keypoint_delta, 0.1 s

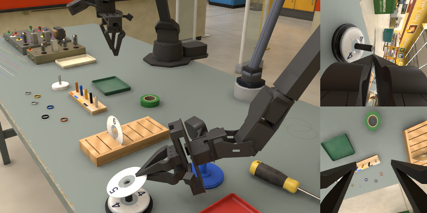R -136 254 890, -1 100 -1, 29 0 -96, 66. L -34 377 480, -94 33 -3, -33 -95 -1, 0. Camera 444, 0 44 90, 100 0 0

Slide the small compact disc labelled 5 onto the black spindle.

R500500500 L501502500501506499499497499
